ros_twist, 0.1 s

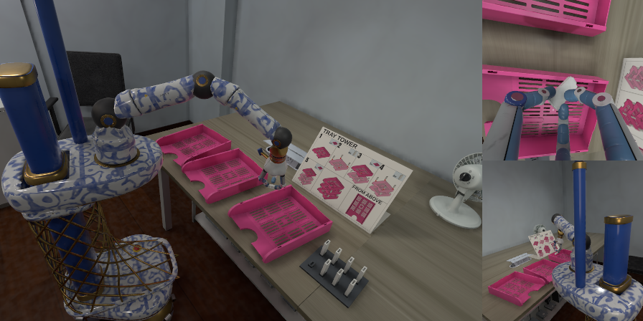R 610 -258 127, 14 17 -98, 96 -27 9, 20, tips 0 -21 145, 10 6 142, -17 12 145. Base. Camera 46 -962 822, 41 72 -56, 89 -44 10

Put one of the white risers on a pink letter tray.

twist: {linear: {x: 0.020, y: 0.102, z: 0.017}, angular: {x: -0.49, y: 0.43, z: 0.63}}
gripper: {position: 0.003}
thumb: {thumb_x: 0.000, thumb_y: 0.014, thumb_z: -0.007}
index: {index_x: -0.012, index_y: -0.006, index_z: -0.003}
middle: {middle_x: 0.012, middle_y: -0.010, middle_z: -0.002}
cmd_vel: {linear: {x: 0.000, y: 0.000}, angular: {z: 0.00}}
